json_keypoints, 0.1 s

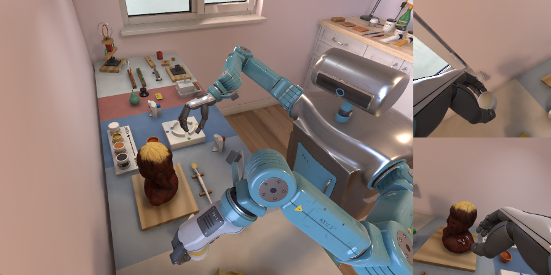R 569 -234 218, 35 38 -85, 92 -28 26, 26, tips 16 26 124, 24 67 125, 6 68 126. L 709 193 287, 1 -11 -99, -99 -12 0, 41, tips 16 -18 124, 24 -73 126, 6 -73 125. Base. Camera 782 390 759, -30 -69 -66, -93 38 2
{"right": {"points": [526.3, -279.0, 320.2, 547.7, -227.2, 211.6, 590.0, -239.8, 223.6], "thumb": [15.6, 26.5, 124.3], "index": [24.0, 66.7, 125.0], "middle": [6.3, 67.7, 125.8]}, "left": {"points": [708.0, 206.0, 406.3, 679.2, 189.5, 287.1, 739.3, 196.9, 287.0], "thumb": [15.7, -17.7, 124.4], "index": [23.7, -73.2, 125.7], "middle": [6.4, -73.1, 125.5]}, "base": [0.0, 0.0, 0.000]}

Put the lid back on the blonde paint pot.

{"right": {"points": [526.7, -280.3, 319.3, 547.8, -228.7, 210.5, 590.5, -241.4, 222.6], "thumb": [15.5, 26.6, 124.3], "index": [24.0, 66.8, 124.9], "middle": [6.3, 67.7, 125.7]}, "left": {"points": [707.9, 204.8, 406.6, 686.6, 189.4, 287.4, 731.8, 195.0, 287.3], "thumb": [16.7, -32.7, 122.1], "index": [22.5, -64.9, 124.3], "middle": [6.4, -66.9, 124.1]}, "base": [1.0, -12.6, 0.000]}
